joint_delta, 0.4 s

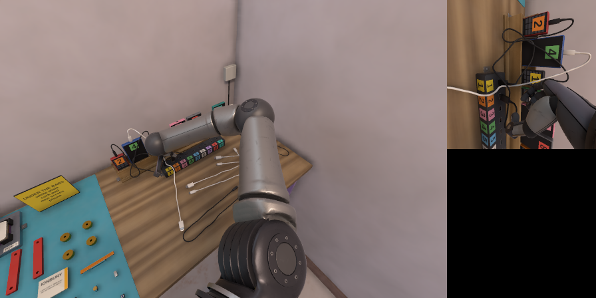R joints 123 69 36 102 -130 -61 41, 496 -416 949, -18 -52 -83, 98 -11 -14, 17, tips 14 17 90, 14 58 91, 6 37 62, -8 34 56. Torso joints 820. Base. Head -63 46. Camera 87 -75 1493, 31 -61 -72, -89 -45 0

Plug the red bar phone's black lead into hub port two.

R564762471578389781099496t500505500i500500501m500500500r499500500 B500500500
